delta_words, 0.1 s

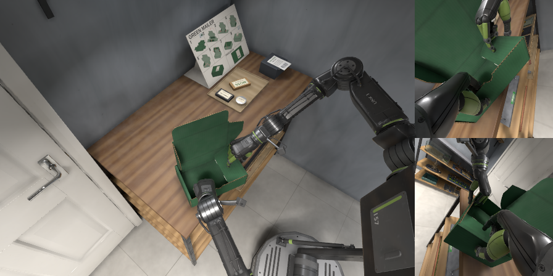R 114 842 465, -26 96 -12, -87 -28 -41, 26, tips 14 18 124, 15 74 125, 6 43 71, -10 40 63, -21 39 57. L 7 869 338, -2 100 5, 13 6 -99, 0, tips 17 -41 123, 21 -54 126, 4 -50 123, -12 -46 120, -28 -51 109. Base. Camera 1770, 0 82 58, 100 0 0

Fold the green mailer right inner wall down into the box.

R left 2 down 7 away 1 tipaway 4 tipright 8 close 16t501506499i501499500m500500500r500500500l500500500 L right 1 down 16 near 2 tipnear 1 open 1t504464478i497523488m501507496r500502499l500499500 B500500500
